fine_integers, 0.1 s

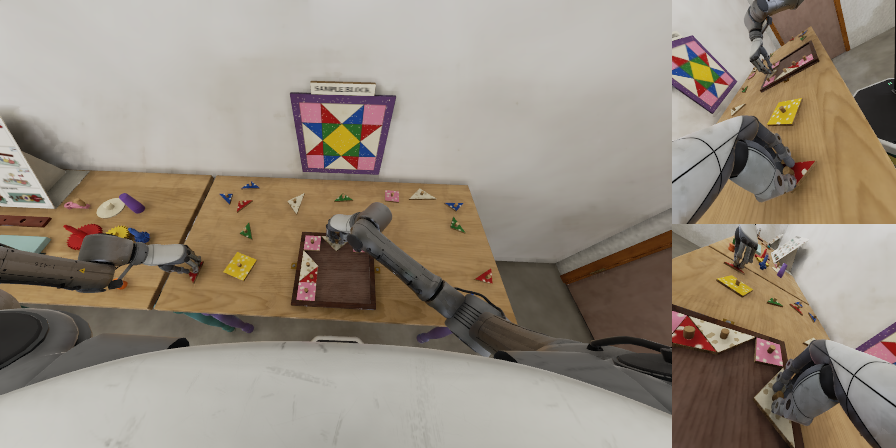R 522 14 831, 1 2 -100, 48 87 2, 5, tips 16 38 135, 26 62 136, 7 56 135, -11 45 64. L 390 514 825, 0 0 -100, -41 91 0, 8, tips 17 -39 134, 26 -64 135, 7 -61 136, -11 -44 71. Base. Head 2 57. Camera 124 5 1556, 54 2 -84, 4 -100 0
52172,1368,83101,7845,30388,360,516,1634,3768,13504,2644,6219,13618,658,5590,13520,-1125,4493,6442,39027,51370,82515,-6621,30679,-42,753,1657,-3869,13442,2609,-6363,13510,661,-6121,13553,-1053,-4373,7114,0,0,0,362,9961

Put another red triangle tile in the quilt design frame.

52201,1359,83002,7849,30390,349,732,1636,3664,13384,2644,6319,13618,657,5726,13516,-1123,4496,6433,39054,51365,82510,-6624,30674,-37,467,1657,-3769,13442,2609,-5964,13510,661,-6122,13453,-1051,-4373,7123,3,-3,-2,342,9955
